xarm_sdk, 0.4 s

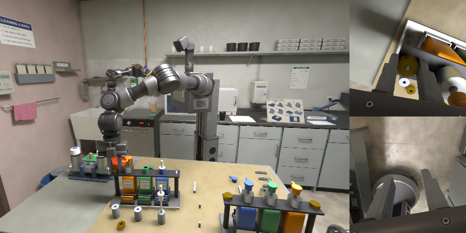R 578 -469 253, 0 1 -100, -25 -97 -1, 38. L 618 461 155, 0 0 -100, -96 29 0, 26. Base. Camera 623 1160 553, -36 -90 -25, -93 37 0
right.set_servo_cartesian([577.9, -469.0, 252.9, -179.6, 0.1, -14.6])
right.set_gripper_position(291)
left.set_servo_cartesian([618.3, 461.3, 154.8, 179.9, 0.0, -106.6])
left.set_gripper_position(203)
base.move(0.0, 0.0, 0.0)

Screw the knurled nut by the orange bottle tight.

right.set_servo_cartesian([577.9, -468.9, 252.9, -179.7, 0.1, -14.7])
left.set_servo_cartesian([618.4, 461.4, 154.7, 179.9, 0.0, -107.1])
left.set_gripper_position(288)
